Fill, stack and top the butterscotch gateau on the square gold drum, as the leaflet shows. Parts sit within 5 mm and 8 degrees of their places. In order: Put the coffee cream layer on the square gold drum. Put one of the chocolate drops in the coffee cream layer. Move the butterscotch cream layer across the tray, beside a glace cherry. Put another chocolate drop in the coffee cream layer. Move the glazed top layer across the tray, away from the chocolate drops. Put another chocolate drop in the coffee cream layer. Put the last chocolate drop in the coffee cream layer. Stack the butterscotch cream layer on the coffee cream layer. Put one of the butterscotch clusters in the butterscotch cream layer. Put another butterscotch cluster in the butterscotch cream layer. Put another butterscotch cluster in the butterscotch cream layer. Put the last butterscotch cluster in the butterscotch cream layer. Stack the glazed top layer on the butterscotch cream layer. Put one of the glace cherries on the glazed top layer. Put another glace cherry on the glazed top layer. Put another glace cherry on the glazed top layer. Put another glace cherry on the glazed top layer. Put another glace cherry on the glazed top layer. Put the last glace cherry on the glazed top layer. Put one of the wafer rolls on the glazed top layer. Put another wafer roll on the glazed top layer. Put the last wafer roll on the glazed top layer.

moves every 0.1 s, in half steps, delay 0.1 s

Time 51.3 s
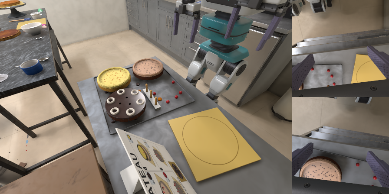C546 R552583452500600500551500414128e519529518 L599565392500600500551500414128e673492378

hold
B501500496
B505500487
B509500474
B513500461
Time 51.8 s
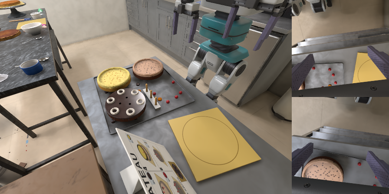C546 R549583455500600500548500412128e518529522 L593565393500600500548500412128e666492375

R498500502 B517499450
L498500502 B520499441
L496500501 B522498434
B524498430
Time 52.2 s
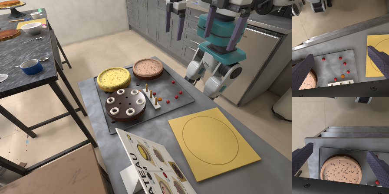C546 R535583467500600500531500405128e517529539 L567565398500600500531500405128e636492368

B525498428
B525499427
B523499430
B521499436
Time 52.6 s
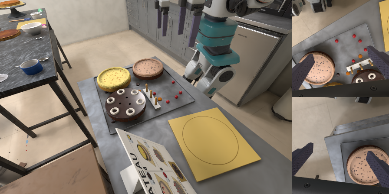C546 R521583485500600500509500400128e519529559 L537565411500600500509500400128e597492366

B519499443
B516499452
B513499463
B509500475
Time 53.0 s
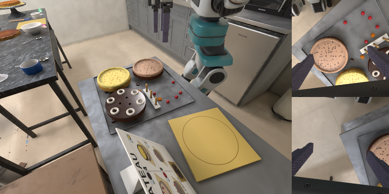C546 R514583500500600500494500400128e523529573 L518565424500600500494500400128e571492370

L502500498 B504500488
R500500498 L503500496
hold
hold
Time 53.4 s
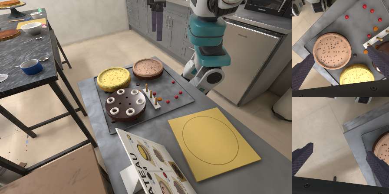C546 R513583501500600500492500400128e524529574 L516565425500600500492500400128e568492371

hold
hold
hold
L496514497500498500500
L491534495500494500460
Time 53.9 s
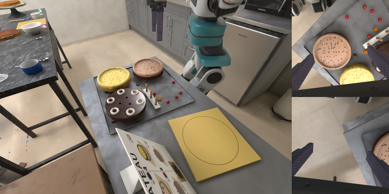C546 R513583501500600500492500400128e524529574 L516567425500600500493500400128e568492371

L483564490500488500460
L476588484500484500460
L472604482500482500500
L470610482500480502460
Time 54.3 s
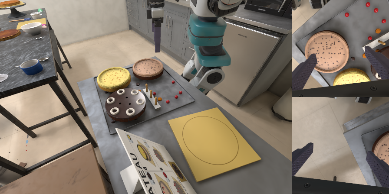C546 R513583501500600500492500400128e524529574 L511585422501600500504500400093e561496371

L472606482500480502460
L474596482502482502467
L482570487502486502500
L487542492500492502500
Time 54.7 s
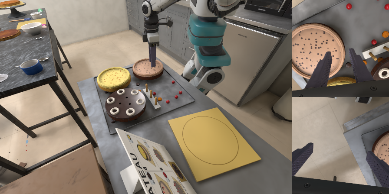C546 R513583501500600500492500400128e524529574 L506606418501600500517500402042e552501372

L492518497
hold
hold
hold
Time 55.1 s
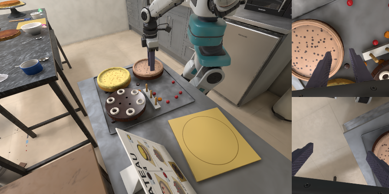C546 R513583501500600500492500400128e524529574 L505608418500600500519500402042e551502373

L500510500
L498522500
L496532497
L496538497502498500500
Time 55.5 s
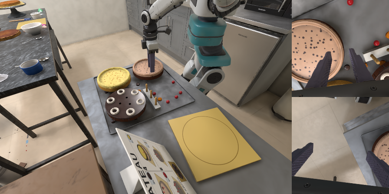C546 R513583501500600500492500400128e524529574 L505614418500600500519500402042e549503373

L498536498
L498530500
L500524500
L500518500
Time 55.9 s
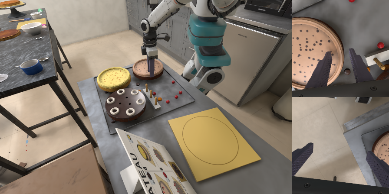C546 R513583501500600500492500400128e524529574 L504619417500600501519501402042e545506374

L500510500
hold
L500500500
L500500500500500500460
L500500500500500500460
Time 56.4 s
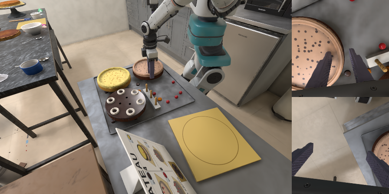C546 R513583501500600500492500400128e524529574 L504621417500600501519501402042e545506374

L500500500500500500460
L500500500500500500473
hold
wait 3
L500486500
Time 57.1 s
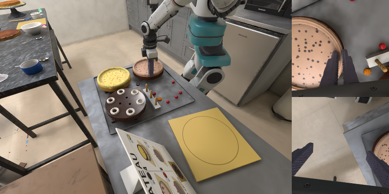C546 R513583501500600500492500400128e524529574 L504621417500600501519501402010e545506374

L500472500498502500500
L498464502
L500462502
L500476502
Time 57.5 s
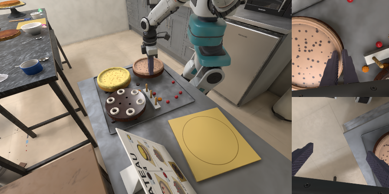C546 R513583501500600500492500400128e524529574 L504614417500600499518499402010e547503374

hold
hold
hold
L513496494504494501500
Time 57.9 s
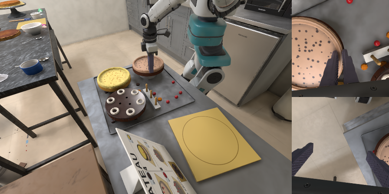C546 R513583501500600500492500400128e524529574 L504613417500600499519499402010e548503374

L531496482504488501500
L554498465504478501500
L571498456502470500500
L575498456502470500500
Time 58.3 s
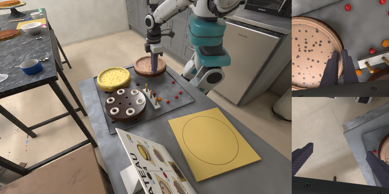C546 R513583501500600500492500400128e524529574 L513613411500600500532500405010e561507365

L570498460500472500500e582502476
L569500459500472498500e571468498
L569498453502470498500e571446514
L572498452502468500500
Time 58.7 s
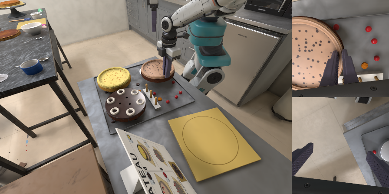C546 R513583502500600500492500400128e524529574 L531613400499600501555501416010e579502362

L572498446500466500500
L573498442500466498500
L572498438500466498500
L570498433500466500500
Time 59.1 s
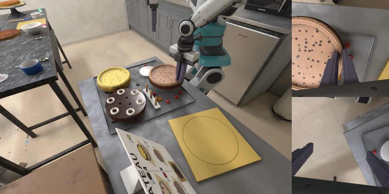C546 R513583501500600500492500400128e524529574 L545614389499600501572501431010e593489370

L566498433500464500500
L563498430500464500500
L559498426500466500500
L554498423502466500500
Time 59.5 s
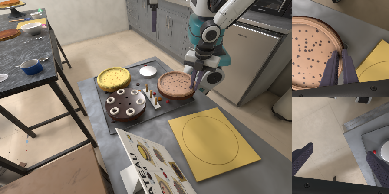C546 R513583501500600500492500400128e524529574 L559614374499600501589501453010e605485376

L550498420500464500500
L547498416500464500500
L541498411500466502500
L537498410500466502500e515516494
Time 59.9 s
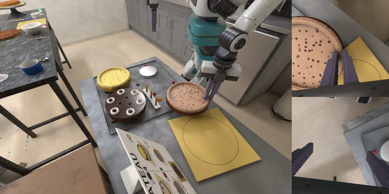C546 R513583501500600500492500400128e524529574 L570614355499600501598501480010e613488376

L535498408500466500500e505516491
L535500408498466500500e510524485
L535504410498466502500
L531512424500470502500
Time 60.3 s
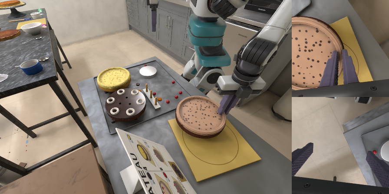C546 R513583501500600500492500400128e524529574 L578614335500600501600500506010e614494372

L519520452500482502500
L507522479498492502500
L501510494
hold
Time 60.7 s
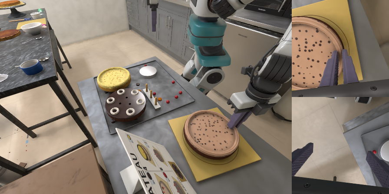C546 R513583501500600500492500400128e524529574 L582619325500600501598500519010e613499368

hold
L498496500497500504500
hold
hold
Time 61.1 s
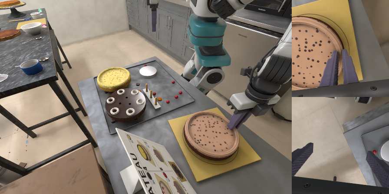C546 R513583501500600500492500400128e524529574 L582619325499600500598501519010e614498369

L504506503
L506514501
L506516501
L506514501500500500500
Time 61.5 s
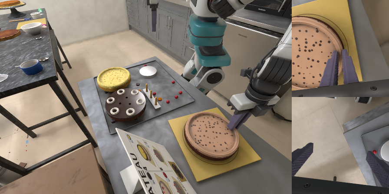C546 R513583501500600500492500400128e524529574 L583621325499600500598501519010e614500368

L504514503
L502512500
hold
hold
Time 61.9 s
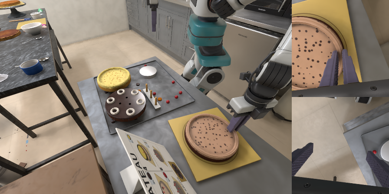C546 R513583501500600500492500400128e524529574 L584624325499600500598501519010e613501367

L500500502500500500500
hold
hold
L498502500500500498528
hold
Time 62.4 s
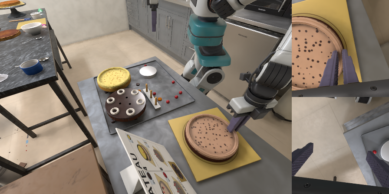C546 R513583501500600500492500400128e524529574 L584624325499600500598501519010e613501367

hold
hold
hold
hold
hold
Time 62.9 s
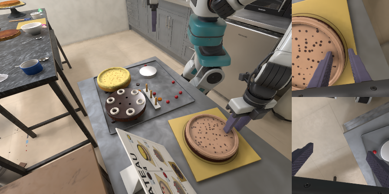C546 R513583501500600500492500400128e524529574 L584624325500600500598500519038e613501367

hold
L502484500
L497468506
L477466533500496500500
L453474562500490500500
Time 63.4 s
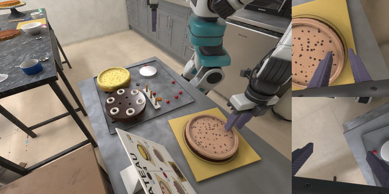C546 R513583501500600500492500400128e524529574 L580619330500600500598500521038e613497369

L436486580500486500500
L428498591500484500500
L427504597502484500500
L427502599502484500500
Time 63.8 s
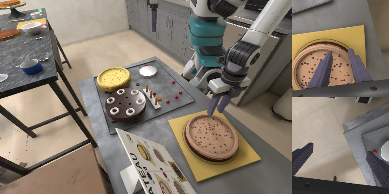C546 R513583501500600500492500400128e524529574 L567618348500600500595500531038e600488372

L425502596500484500500
L423502596500484500500
L422502594502484502500
L420502592502484502500
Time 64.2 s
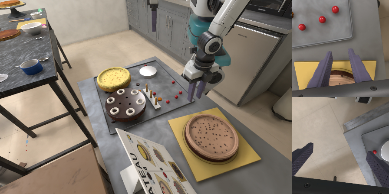C546 R513583501500600500492500400128e524529574 L548618372501600499590500544038e579482377

L416504589502484502500e425502517
L413504586502484502500e450520497
L407502582502484502500e463536478
L402502575502482502500e467554465
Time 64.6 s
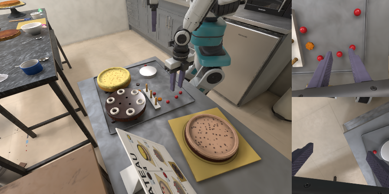C546 R513583501500600500492500400128e524529574 L531619390501600500585499553038e564485378

L396502566502482502500e453556475
L390500559500484502500e433540504
L387500554500484502500e427540514
L386500548502484502500e431542518
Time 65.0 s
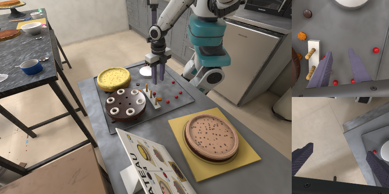C546 R513583502500600500492500400128e524529574 L508620404501600499578500563038e549496378

L390502537502486502500e437542519
L399502528502488502500e445540520
L425500517502490502500e461528519
L452498509
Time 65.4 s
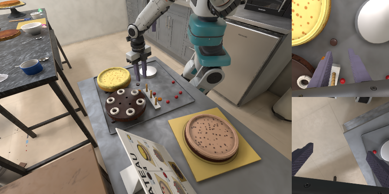C546 R513583501500600500492500400128e524529574 L487620411502600500571499571038e537504383

L475498503
hold
L498500500
L500500500500500502500
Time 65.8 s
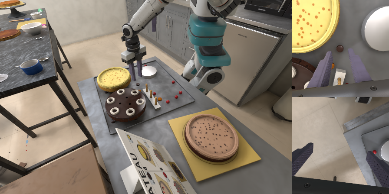C546 R513583501500600500492500400128e524529574 L484620411501600501571499571038e535505384

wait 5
L500500498
hold
hold
hold
L500510500
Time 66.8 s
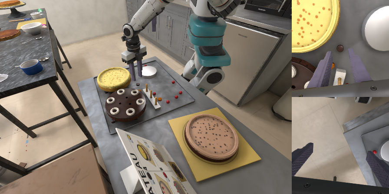C546 R513583501500600500492500400128e524529574 L484620411500600500571500571038e536505384

L500520500500498500500
L498532500
L498538500
L500536500
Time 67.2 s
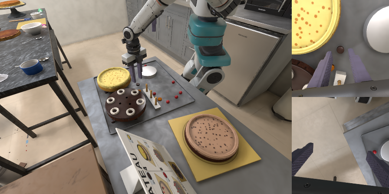C546 R513583501500600500492500400128e524529574 L484626411500600500570500571038e533508385

L500528500
L500522500
L500518500
L500512500
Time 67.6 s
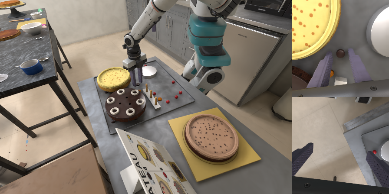C546 R513583501500600500492500400128e524529574 L484632411500600500570500571038e530511386

hold
hold
L500500500500500500480
hold
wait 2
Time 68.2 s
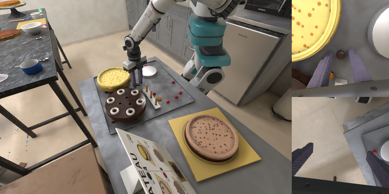C546 R513583501500600500492500400128e524529574 L484633411500600500570500571032e530511386

hold
hold
L500500500500500500496
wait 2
L500488500
L500474500
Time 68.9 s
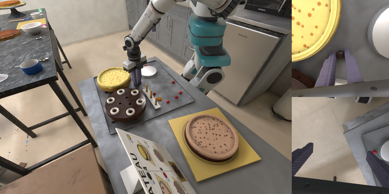C546 R513583501500600500492500400128e524529574 L484632411500600500570500571020e531511386

L502458500
L502448500
L500456500
L500472500
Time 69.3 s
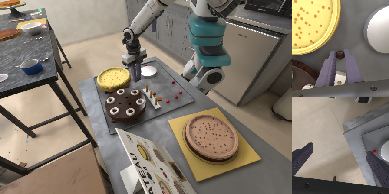C546 R513583501500600500492500400128e524529574 L484621411500600500570500571020e535506384

L500486500
hold
hold
hold
L515500492
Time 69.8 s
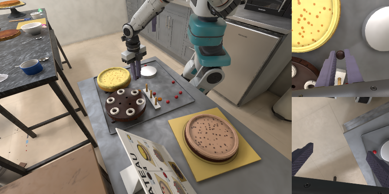C546 R513583501500600500492500400128e524529574 L484620411500600500570500571020e535505384

L535500483
L563498469500502500500
L589496454500504500500
L602496440500504500500
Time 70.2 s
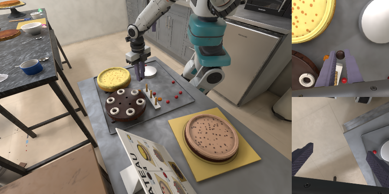C546 R513583501500600500492500400128e524529574 L494620405500600500571500571020e546502376

L601496428500504498500
L597498419498506498500
L593498412498506498500e599486474
L588498406499504496500e586468494
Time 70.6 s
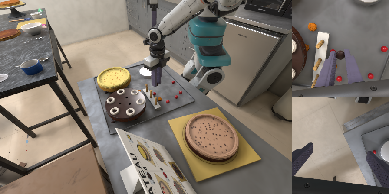C546 R513583501500600500492500400128e524529574 L516619389499600502574500568020e571501365

L583496399498504498500e574466507
L576496394498506498500
L572496391
L571496389496504497500
